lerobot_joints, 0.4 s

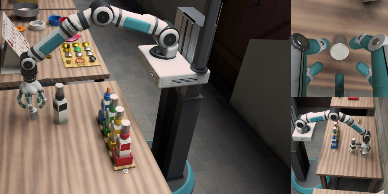R joints 2 65 65 0 50 -45, 734 -26 89, 0 0 -100, 73 68 0, 63, tips 0 -39 146, 38 -13 146, 23 32 146, -23 32 146, -38 -13 146. Torso joints 771. Base. Camera 737 1358 1093, -34 -75 -56, -94 34 11
{"j1.pos": 2.3, "j2.pos": 65.1, "j3.pos": 64.7, "j4.pos": 0.0, "j5.pos": 50.2, "j6.pos": -45.1, "grip.pos": 40, "thumb_x.pos": 0.0, "thumb_y.pos": -39.1, "thumb_z.pos": 146.4, "index_x.pos": 37.9, "index_y.pos": -12.7, "index_z.pos": 146.2, "middle_x.pos": 23.5, "middle_y.pos": 32.2, "middle_z.pos": 146.1, "ring_x.pos": -23.0, "ring_y.pos": 31.8, "ring_z.pos": 146.2, "little_x.pos": -37.6, "little_y.pos": -12.5, "little_z.pos": 145.9, "t1.pos": 770.9, "forward.pos": 0.0, "left.pos": 0.0, "turn_left.pos": 0.0}

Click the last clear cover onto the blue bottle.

{"j1.pos": 2.3, "j2.pos": 65.6, "j3.pos": 64.5, "j4.pos": 0.0, "j5.pos": 49.6, "j6.pos": -45.0, "grip.pos": 40, "thumb_x.pos": 0.0, "thumb_y.pos": -39.6, "thumb_z.pos": 146.4, "index_x.pos": 38.8, "index_y.pos": -12.6, "index_z.pos": 146.2, "middle_x.pos": 23.6, "middle_y.pos": 32.2, "middle_z.pos": 146.1, "ring_x.pos": -23.0, "ring_y.pos": 32.0, "ring_z.pos": 146.1, "little_x.pos": -38.5, "little_y.pos": -12.8, "little_z.pos": 145.9, "t1.pos": 770.9, "forward.pos": 0.0, "left.pos": 0.1, "turn_left.pos": 0.0}
